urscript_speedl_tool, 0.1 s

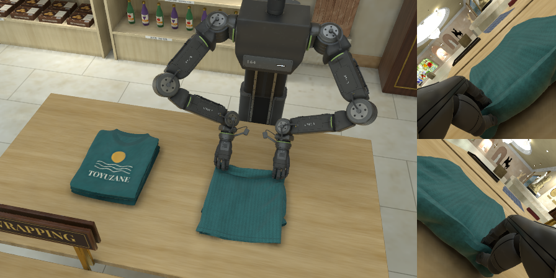R 87 1215 1036, -3 99 -14, -19 -14 -97, 4, tips 13 29 104, 18 45 106, 5 46 106, -11 45 103, -25 46 93. L 288 1216 996, -3 99 -15, 18 15 97, 5, tips 12 -27 104, 19 -44 106, 3 -45 107, -12 -45 103, -25 -47 93. Base. Camera 2055, 1 71 70, 100 -1 0

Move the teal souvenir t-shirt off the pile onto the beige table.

speedl(in_tool([-0.002, -0.010, -0.003, 0.11, 0.03, 0.00]), a=5) # right
rq_move(101) # right
set_thumb([0.002, -0.066, 0.000]) # right
set_index([-0.006, 0.036, -0.006]) # right
set_middle([0.003, 0.042, -0.005]) # right
set_ring([-0.002, 0.027, -0.005]) # right
set_little([0.010, 0.017, -0.006]) # right
speedl(in_tool([-0.002, 0.011, -0.008, -0.09, 0.02, 0.00]), a=5) # left
rq_move(101) # left
set_thumb([0.002, 0.061, -0.003]) # left
set_index([-0.003, -0.037, -0.007]) # left
set_middle([0.005, -0.035, -0.005]) # left
set_ring([0.000, 0.000, 0.000]) # left
set_little([0.006, -0.023, -0.001]) # left
set_base([0.000, 0.000, 0.00])
